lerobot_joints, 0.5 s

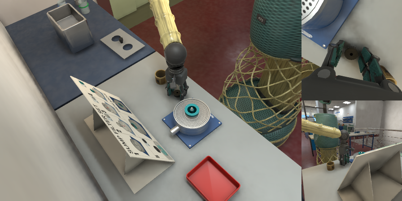R joints 100 18 73 101 -83 -74 -138, 683 107 24, 0 1 -100, 62 -79 -1, 53. Torso joints 572. Camera 958 750 875, -14 -60 -79, -93 36 -11
{"j1.pos": 99.8, "j2.pos": 17.9, "j3.pos": 73.4, "j4.pos": 100.8, "j5.pos": -83.1, "j6.pos": -74.5, "j7.pos": -137.6, "grip.pos": 47, "t1.pos": 571.6}

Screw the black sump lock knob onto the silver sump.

{"j1.pos": 99.8, "j2.pos": 17.9, "j3.pos": 73.4, "j4.pos": 100.8, "j5.pos": -83.1, "j6.pos": -74.5, "j7.pos": -137.6, "grip.pos": 0, "t1.pos": 571.6}
